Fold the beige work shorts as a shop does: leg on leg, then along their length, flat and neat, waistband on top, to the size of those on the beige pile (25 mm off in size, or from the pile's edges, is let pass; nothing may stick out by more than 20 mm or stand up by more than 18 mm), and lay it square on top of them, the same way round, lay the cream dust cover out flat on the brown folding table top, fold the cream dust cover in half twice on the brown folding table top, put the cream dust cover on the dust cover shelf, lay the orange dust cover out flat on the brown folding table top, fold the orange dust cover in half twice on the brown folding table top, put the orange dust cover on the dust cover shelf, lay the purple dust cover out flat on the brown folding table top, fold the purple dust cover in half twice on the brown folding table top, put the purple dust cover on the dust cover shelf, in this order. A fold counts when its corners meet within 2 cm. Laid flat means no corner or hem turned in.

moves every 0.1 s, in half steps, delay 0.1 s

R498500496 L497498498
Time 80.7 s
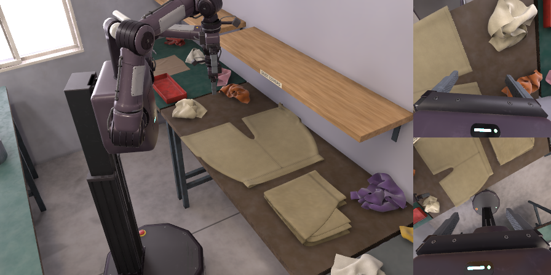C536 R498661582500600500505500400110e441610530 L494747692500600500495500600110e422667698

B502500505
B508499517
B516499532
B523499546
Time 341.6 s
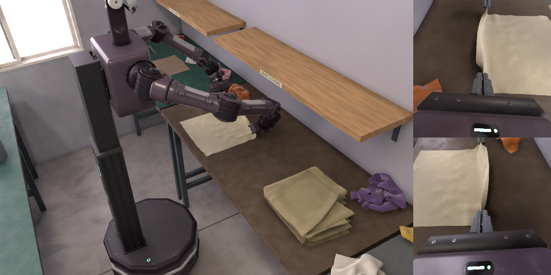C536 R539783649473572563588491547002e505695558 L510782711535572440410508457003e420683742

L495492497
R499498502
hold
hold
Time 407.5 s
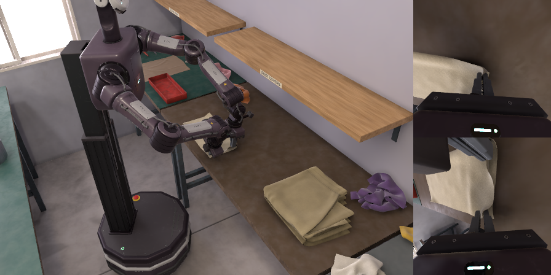C536 R487791618482583553542556428014e451702533 L514791627491599507545510411002e475686670

R502492498
R502494498498500500500
R500494498494500498500e510488506
R498496500488500495500
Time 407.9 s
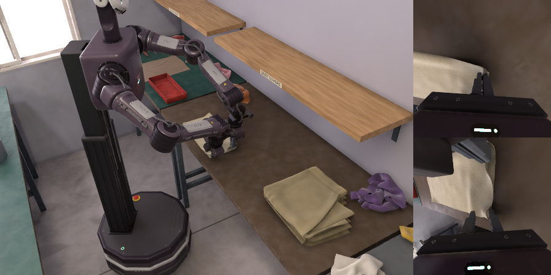C536 R487790617482584552542554427030e451701532 L514791627491599507545510411002e475686670

R498496502482502491500
R498494500477502489505
R498494500473502487500
R498496500473502487510
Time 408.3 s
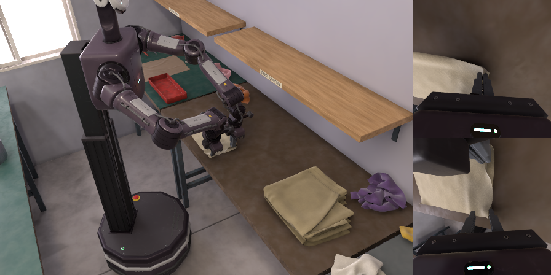C536 R487789616490592537545538419030e454699534 L514791627491599507545510411002e475686670

R498496500473502487500
R496496500473502489500
R498494502473502489500
R498496500473502487500
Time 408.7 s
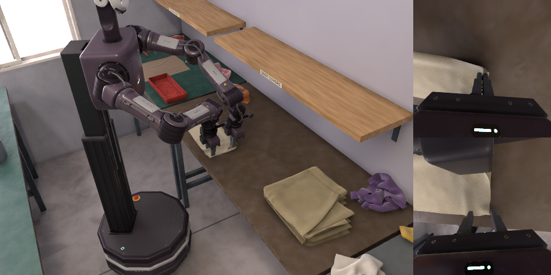C536 R487788616499598518546517413040e458697540 L514791627491599507545510411002e475686670

R498496500482502491500
R498496502488502495500
hold
hold
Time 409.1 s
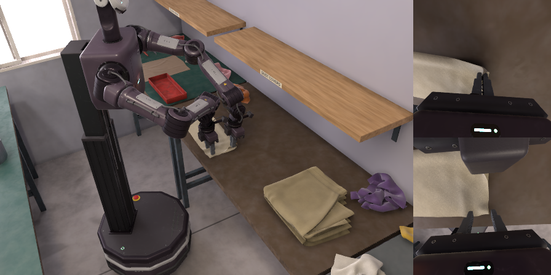C536 R487788616504600508545505411040e461696545 L514791627491599507545510411002e475686670

hold
hold
R500502500
R502506500
R502512500
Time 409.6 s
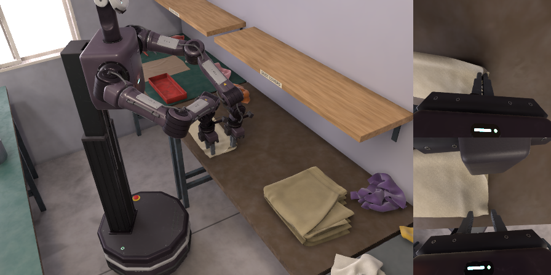C536 R488788616504600508545505411040e461697545 L514791627491599507545510411002e475686670

R504516500
R502516500
R500516500
R500516502
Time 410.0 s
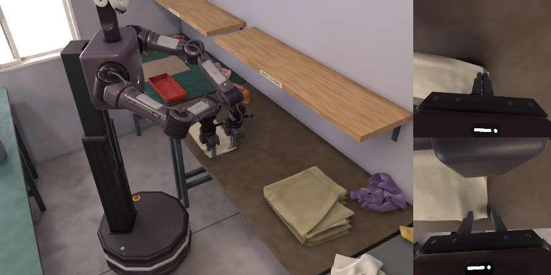C536 R488792616503600508545506411040e461698546 L514791627491599507545510411002e475686670

R500516502500500500503
R498512500
R496508500
hold
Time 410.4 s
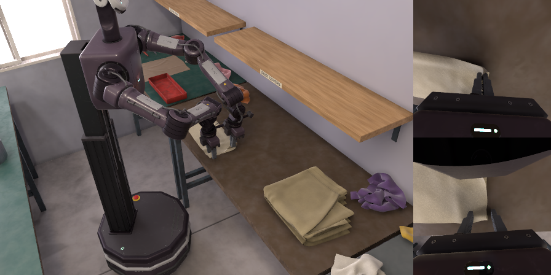C536 R489794616504600508545505411040e461699546 L514791627491599507545510411002e475686670

R498510498500500500495
hold
hold
R498508498502500500505
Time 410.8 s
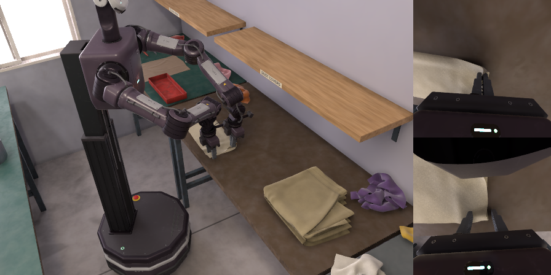C536 R489794616504600507545505411042e461699547 L514791628491599507545510411002e474686670

hold
hold
hold
hold
hold
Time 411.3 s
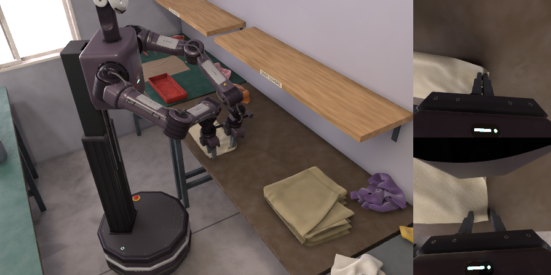C536 R489794616505600507545504411038e461699546 L514791627491599507545510411002e474686670

hold
R496508502502500502496
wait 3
R494508506502500502494
hold
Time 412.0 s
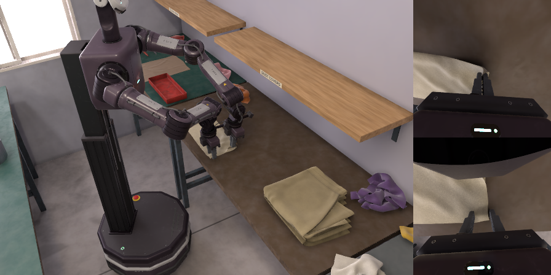C536 R489794615504600507545504411030e461699546 L514791627491599507545510411002e474686670

R490508510504498502493e502500504
R491508512
R491508512504500502500
R489508515
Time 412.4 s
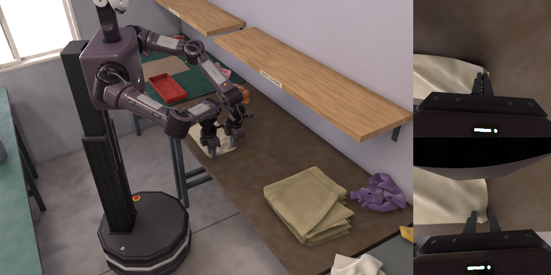C536 R489794615504600507546505411024e461698546 L514791627491599507545510411002e475686670

R489508517506500502500
hold
R489508515504498502503
hold
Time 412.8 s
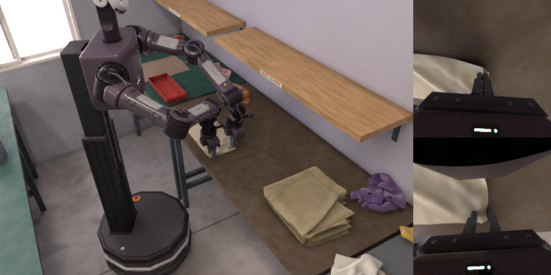C536 R489794615504600508545505411024e461698546 L514791627491599507545510411002e475686670

R489508515504500504500
hold
R492508510504500502495
hold
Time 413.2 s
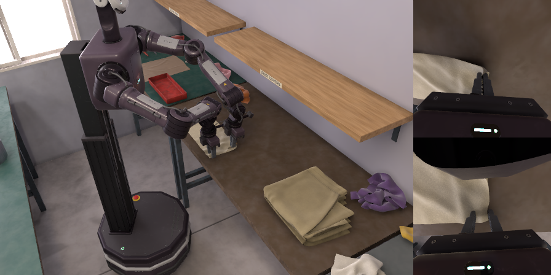C536 R489794616503600508546505411029e461698547 L514791627491599507545510411002e475686670

hold
hold
R490508510
R490508510504500502494
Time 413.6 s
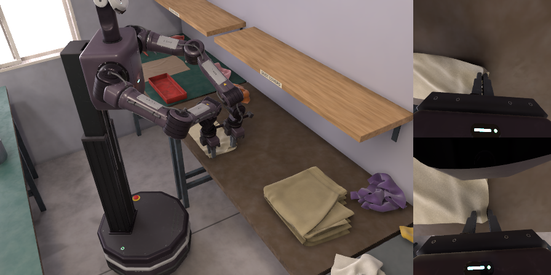C536 R489794616504600508546506411025e461698546 L514791627491599507545510411002e475686670

hold
R490508510506500502496
R491508512506500504500
R491508512506500504495
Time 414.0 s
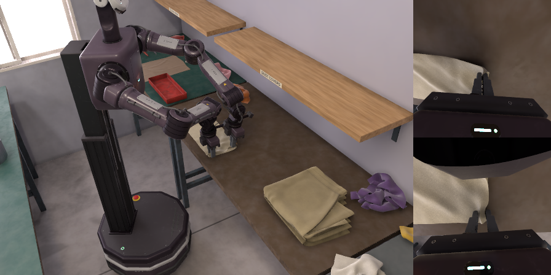C536 R489794616504599509545507411018e461699546 L514791627491599507545510411002e475686670

R489508515506498504500
R489508515506498504500
R487508517506500504500
R487508517508500504500
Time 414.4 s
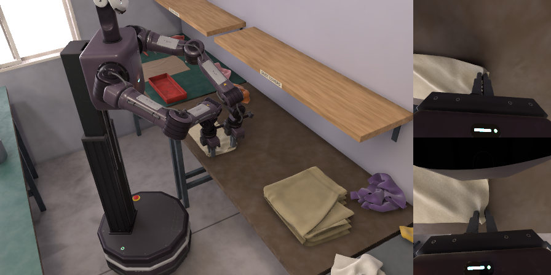C536 R489794616502599511546509411015e461699546 L514791627491599507545510411002e475686670

hold
hold
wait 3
R490506508502500500494 L496498504500500500515
R494504504498500500500 L496498504500500500511
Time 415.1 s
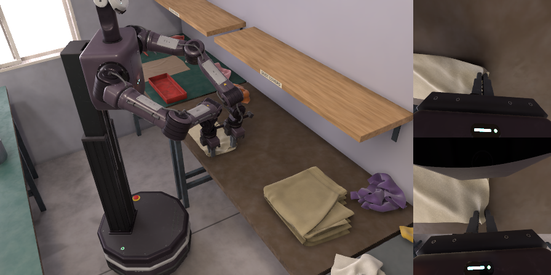C536 R489794617502599512546510411014e460699545 L514791627491599507545510411002e475686670

R494502502498500500500 L498498502
R492502504498500498500 L498498500500500500516
R492502504496500498500 L498498498
R494502506 L498498498500500500513
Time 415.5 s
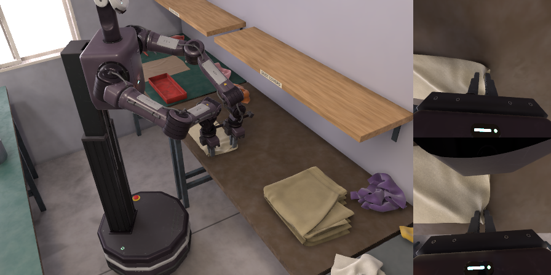C536 R488794617503600509546507411008e461699546 L514791627491599507545510411013e474686669

R496502506498500500500 L498498498
L500498498
R496502504500500500495
R496502502500500498500 L498496500
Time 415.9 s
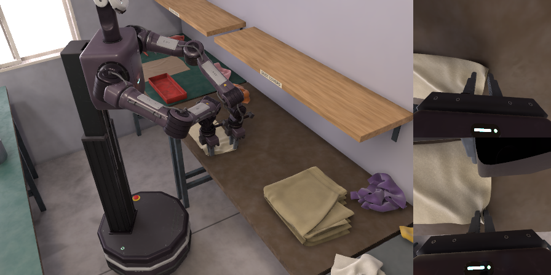C536 R488794618504600508546505411004e461699547 L515791626491599507545510411026e474686668

R494502502502500496500 L500482500498500498500
R492500504504500494500 L500468504496500496497
R492496506506500490500 L495454516492500496507e519458555
R492492506505500488490 L485448529488500495500e522454585
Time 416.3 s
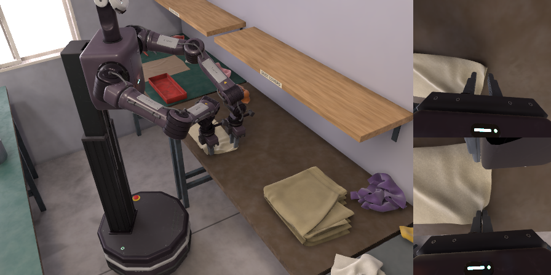C536 R488793618508599510546505411002e460699545 L515786626492600505545508411026e476680675

R492488506504500490500 L474456543490500494500
R492488508504500492500 L464472554492498494490
R496486510504500494500 L459480558494498494494
R496488510 L457484558496500496500
